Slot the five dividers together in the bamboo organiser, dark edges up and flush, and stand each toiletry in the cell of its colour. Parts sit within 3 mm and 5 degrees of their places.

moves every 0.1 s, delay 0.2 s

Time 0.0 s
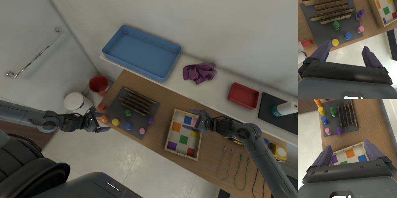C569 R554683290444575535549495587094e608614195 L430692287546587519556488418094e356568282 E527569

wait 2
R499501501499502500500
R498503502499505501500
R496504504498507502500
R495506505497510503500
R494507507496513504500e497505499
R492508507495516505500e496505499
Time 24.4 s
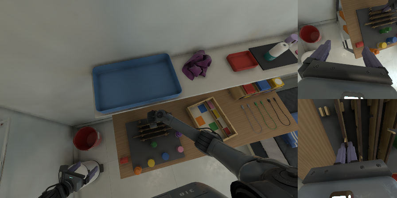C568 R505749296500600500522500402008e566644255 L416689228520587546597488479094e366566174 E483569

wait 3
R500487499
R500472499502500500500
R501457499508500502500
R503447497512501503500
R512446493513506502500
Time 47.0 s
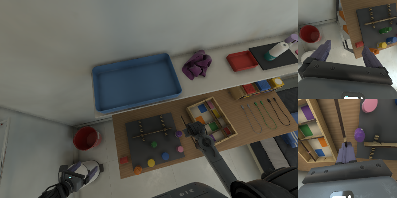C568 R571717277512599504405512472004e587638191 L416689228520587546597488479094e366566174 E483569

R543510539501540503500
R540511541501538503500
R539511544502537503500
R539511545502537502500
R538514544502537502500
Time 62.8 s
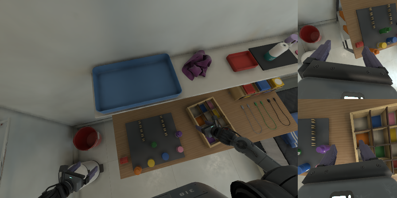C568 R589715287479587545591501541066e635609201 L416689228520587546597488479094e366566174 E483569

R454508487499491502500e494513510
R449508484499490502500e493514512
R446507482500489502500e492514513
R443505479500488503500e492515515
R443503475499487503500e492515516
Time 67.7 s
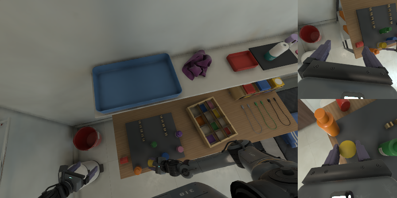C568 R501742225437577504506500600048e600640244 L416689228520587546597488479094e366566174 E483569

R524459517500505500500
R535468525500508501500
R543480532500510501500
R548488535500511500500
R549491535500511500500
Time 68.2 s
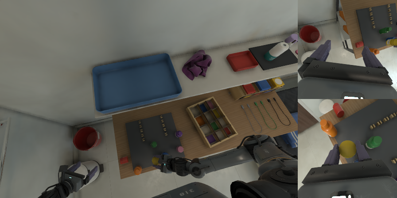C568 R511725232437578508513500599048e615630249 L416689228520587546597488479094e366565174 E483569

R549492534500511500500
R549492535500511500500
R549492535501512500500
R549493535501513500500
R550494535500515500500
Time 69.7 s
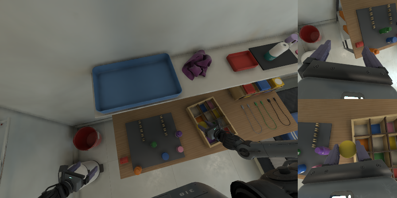C568 R596714290474578557591500541048e644591250 L416689228520587546597488479094e366566174 E483569

R554500534500533500500
R554500533500533500500
R553503532500533499500e496502509
R546515527500529499500e491516510
R536527521500523500500
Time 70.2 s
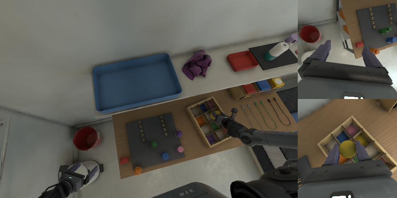C568 R626714309512578562598501480048e644589252 L416689228520587546597488479094e366566174 E483569

R522533511500514500500
R509530504499506500500
R501518500
R499506500500500500500
R500500500
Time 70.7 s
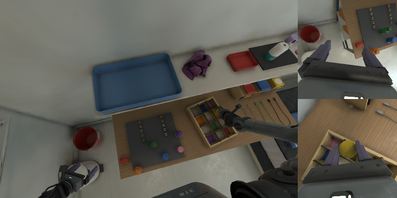C568 R643727318534577554585500447048e638602255 L416689228520587546597489479094e366566174 E483569

hold
hold
hold
R499505499
R499511497
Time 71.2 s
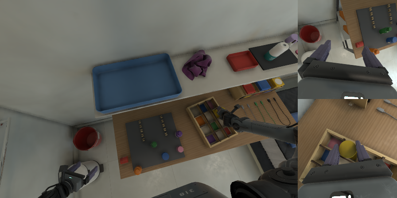C568 R643729318534577554585500447048e637603255 L416689228520587546597488479094e366566174 E483569

R499518497
R500521499
R499520500
R500517500
R500512500
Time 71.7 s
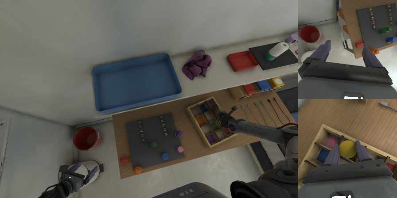C568 R643736317534577554585500447048e633610255 L416689228520587546597488479094e366566174 E483569

R500507500
R500504500
R500502500500500500511
R500501500
hold
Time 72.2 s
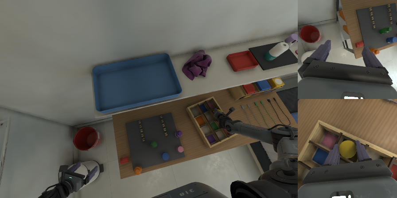C568 R643742317534577554585500447048e628616254 L416689228520587546597488479094e366566174 E483569

hold
hold
hold
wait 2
R499487499
R496475497500499500500
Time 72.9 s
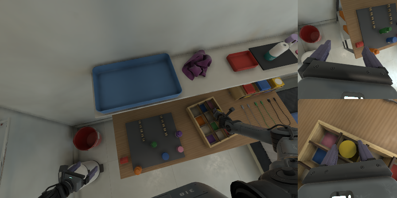C568 R643742317534577554585500447059e628616254 L416689228520587546597488479094e366566174 E483569

R485473490500496500500
R469479481500493500486
R456484473500490500500
R450486469500489500500
R448487467500488500500
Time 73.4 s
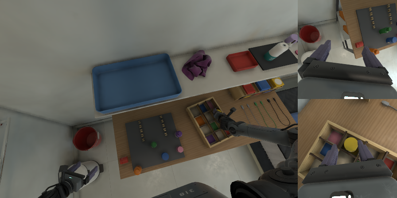C568 R635732313531577555588500452059e636606253 L416689228520587546597488479094e366566174 E483569

R447488467500488500500
R447488467500488501500
R447488467500488501500
R448488467500487500500e493514497
R447489467500486500500e490517497
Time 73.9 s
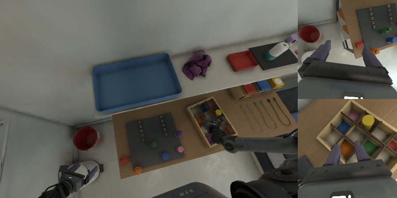C568 R607724296518578560596500472045e638605251 L416689228520587546597488479094e366566174 E483569

R446490467500484500500
R446491466500482500500
R445492466501480500500
R445492466501478500500
R445493466500476500500
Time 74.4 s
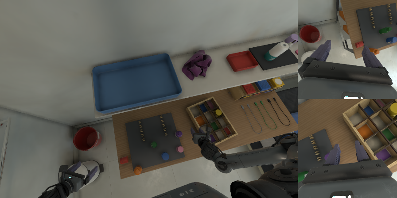C568 R578718278500578562600500500045e633613248 L416689228520587546597488479094e366566174 E483569

R446495466500474500500e488514499
R445497465500472500500e488512503
R444497464500469501500e488510505
R445498463500467501500e488508509
R446499462499465500500
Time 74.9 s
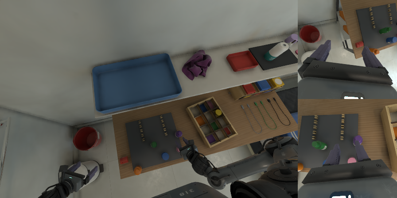C568 R548714259472578556589499546045e626622246 L416689228520587546597488479094e366566174 E483569

R445500462499464500500
R446500462499464500500
R447500461499464500500
R448500460500463500500
R449501461500463500500
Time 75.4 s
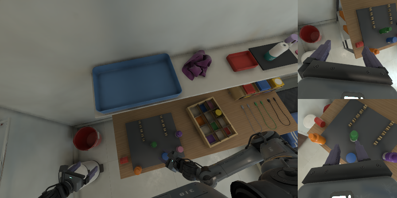C568 R517714238443578527542500591045e617627252 L416689228520587546597489479094e366566174 E483569

R453502463499466499500
R464504472499473499500e458509523
R475505480499481499500
R488504490499490499500
hold
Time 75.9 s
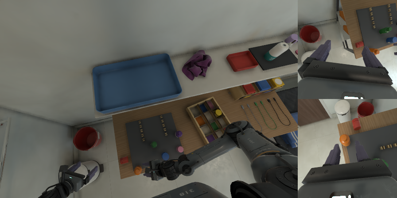C568 R491714218438578488481499598045e597634264 L416689228520587546597489479094e366566174 E483569

R501501501500499500500
hold
R500500501
R499502500
R494512499
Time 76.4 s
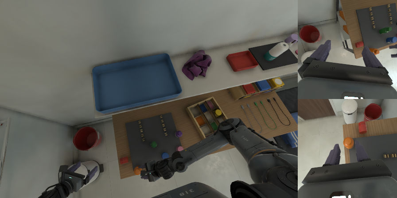C568 R488715216440578482471500596045e592635267 L416689228520587546597488479094e366566174 E483569

R488523497500501500500
R484528495
R484529494
R485526495
R488521496
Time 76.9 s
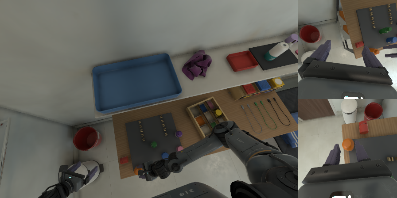C568 R483724215440578483472500596045e586638263 L416689228520587546597489479094e366566174 E483569

R493512498
hold
hold
R501500500500500500478
hold
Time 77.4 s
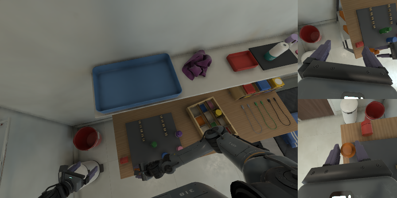C568 R478733213440578483472500596045e578642259 L416689228520587546597489479094e366566174 E483569

hold
hold
hold
R500500500500500500494
hold
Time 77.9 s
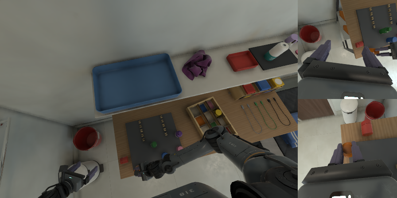C568 R478733213440578483472500596027e578642259 L416689228520587546597488479094e366566174 E483569

hold
R501486500
R504472502500502500500
R517463509500507500500
R531461515500513500500
R546473521500519500500
R554487524499523500500
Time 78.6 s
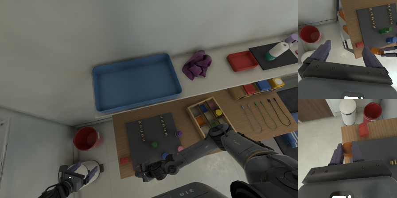C568 R481723215439578486477500597027e585639262 L416689228520587546597489479094e366566174 E483569

R559494527500525500500
R560497528501525501500
R559498529501525501500
R559497530500525500500
R559498533500525500500
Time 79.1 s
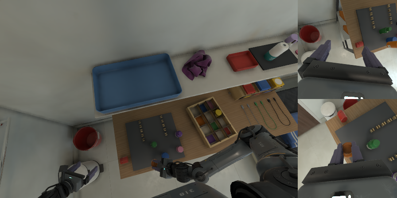C568 R510714228439578511518500598027e613629257 L416689228520587546597488479094e366566174 E483569

R558498535501525500500
R557498537501524500500
R555498539500524500500
R554499542500523500500
R552499543501523500500e513479504
